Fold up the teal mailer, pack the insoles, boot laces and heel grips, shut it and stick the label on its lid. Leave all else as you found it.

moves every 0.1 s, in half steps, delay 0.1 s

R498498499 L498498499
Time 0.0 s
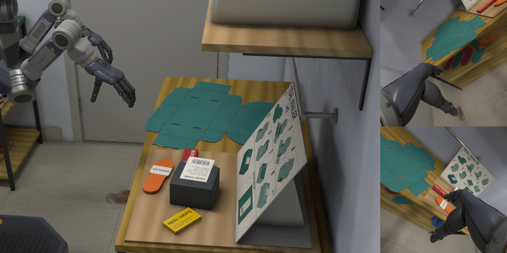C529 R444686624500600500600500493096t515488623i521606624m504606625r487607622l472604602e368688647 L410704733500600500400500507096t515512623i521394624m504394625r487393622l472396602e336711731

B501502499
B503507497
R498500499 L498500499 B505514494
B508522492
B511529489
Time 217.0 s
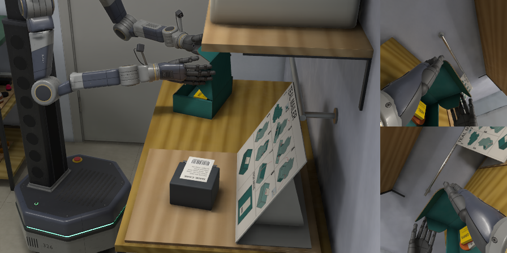C529 R503690710565489575575501434029t556604574i527643597m505653602r484648594l461623584e374715696 L512690734506488401400499494031t556396574i527356596m504345600r482352593l460377585e422712830

R472520520503496495500i499500500r497496504 L461524503497506496500i499504504r500506507l499502502
R473518518506494505500r497496504l498496504 L464518500501508507500i499500500m499502503l500503503
R475516519508494515500r496496504l498496505 L468516497504508515500i498500499m499502503r498506506
R479516519510494521500r495494505 L470514492507508521500i497499497r497505505e488500514
R484514519512494526500r494495505 L473512491509508527500i497499497m499501501r496505506l500501501e498498517
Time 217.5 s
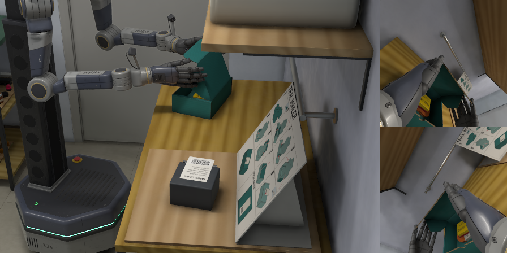C529 R496694713566490575575504434029t556604574i526643597m504653602r488646596l459623585e368716706 L505694737507491401400495494029t556396574i527358599m505347602r486354596l460379586e410715825

R487514516512494530500r493495505 L478512491510508530500i498499496m498501501l500500501e503498513
R490518515512494535500r491495505l500496504 L480514490512508533500r494506507e507498504
R494522513512496538500r489495505l501496504 L486518488513506536500i500499497m497501501l501500501
R497524510514496538500 L490522488513506536500i501499500r493507507
R499522506514496534500r488496505l502498502 L495520493511506532500i501502503l501500500
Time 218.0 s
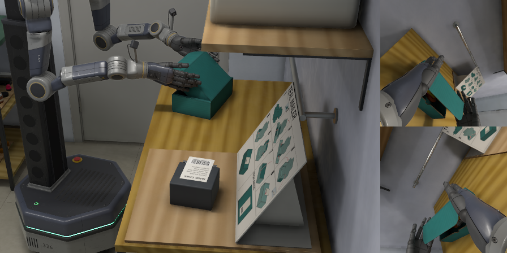C529 R494697714567504574570529435029t556604574i526643597m504653602r489644597l458621587e369716705 L502698737508505400405470491030t556396574i526356595m504347602r485353595l460378586e410715825

R496512494510496521500r486496504l502499501 L500508504505506521500i501501502r492508508
R491504478504492511500r487496504l503500500 L505498521502508510500m501500500r494508508l501500500
R487494460495484511500r487496503l502501499 L512488538510516503500l501500500
R485482454484478514500r493500500l501503497e525482419 L516480544521524499500m501499499r498504504l501500499
R492468467474480512500r504504497 L514478534524526496500r503497497l500499499
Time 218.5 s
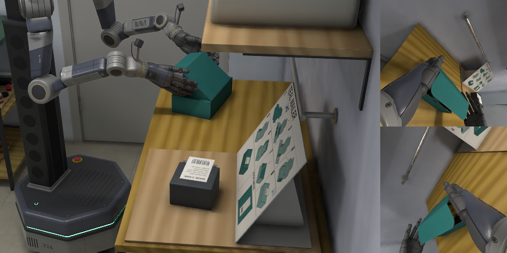C529 R492698707561514578570537439029t556604574i526643597m504653602r474639603l461620588e371716699 L504698743499514401407463495029t556396574i527357597m504347603r478361603l461378586e416713830

R498462486470484512500r507506495 L511478519521526493500r504495495
R502458496468486511500r508504496 L510476512520528492500r505495495e575448547
R504458497467488508500 L510476512521528493500e573444541
R504460497469488509500l499500500 L510476512521526493500e566446529
R503460499469486509500 L509476509520526492500r500499499e562448520
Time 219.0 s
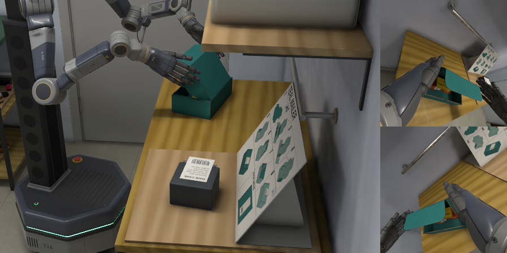C529 R492689704546543578576527440029t556604574i526643597m504653602r482644597l461623585e382707677 L507693748476535409406468512030t556396574i527357597m504346602r482356598l461377585e437700844

R504462500469486509500 L509478509520526492500
R506466501469486509500 L510480507521526493500
R512474504467486508500 L514486503521526493500
R514480507467486508500 L520496496520526492500
R517484511469486509500e553438475 L527504491520526492500
